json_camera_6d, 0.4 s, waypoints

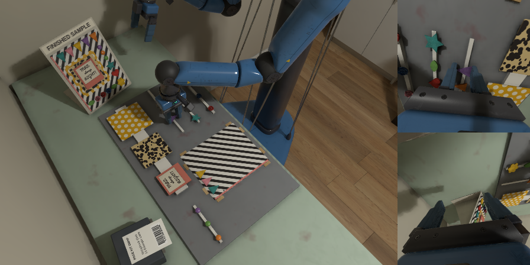R -222 -391 1125, -30 68 67, 59 68 -43, 94. L -92 -58 1059, 1 54 84, -80 50 -32, 33. Base. Camera 1692, 0 -54 -84
{"right": {"position": [-0.222, -0.391, 1.125], "rotation": [0.748, -0.265, 0.608, 0.593, 0.679, -0.433], "gripper": 0.094}, "left": {"position": [-0.092, -0.058, 1.059], "rotation": [0.596, 0.674, -0.436, -0.803, 0.504, -0.318], "gripper": 0.033}, "base": [0.000, 0.000, 0.000]}

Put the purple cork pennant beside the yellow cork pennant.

{"right": {"position": [-0.222, -0.391, 1.125], "rotation": [0.748, -0.265, 0.608, 0.593, 0.679, -0.433], "gripper": 0.094}, "left": {"position": [-0.084, -0.052, 1.034], "rotation": [0.596, 0.674, -0.436, -0.803, 0.504, -0.317], "gripper": 0.027}, "base": [0.000, 0.000, 0.000]}
